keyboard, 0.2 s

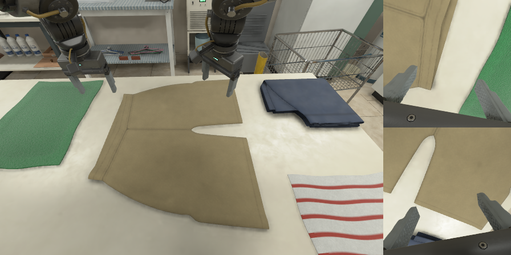R 82 337 491, 0 99 17, -69 -12 71, 92. L -307 358 493, 0 100 9, -100 1 -6, 92. Base. Head -5 48. Camera 1351, 0 74 67, 100 0 0

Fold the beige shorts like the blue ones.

R> d8 f3 w20 i2 e7 j1 x5 L> d6 f3 w14 i1 x5
